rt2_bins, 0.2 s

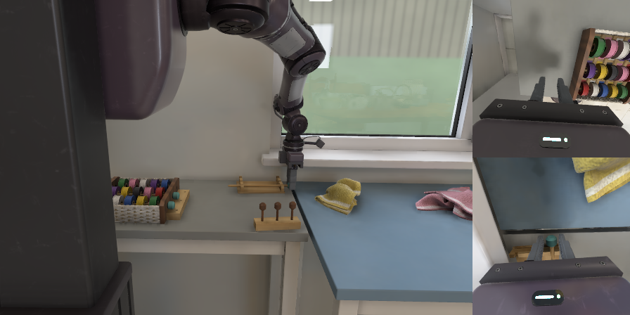R 582 -417 29, 0 0 -100, -100 -5 0, 30. L 453 254 146, 0 0 -100, -1 -100 0, 24. Camera -468 -228 411, 96 0 -27, 0 -100 1

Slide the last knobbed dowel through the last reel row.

0 128 128 128 128 128 128 184 128 128 128 128 128 128 198
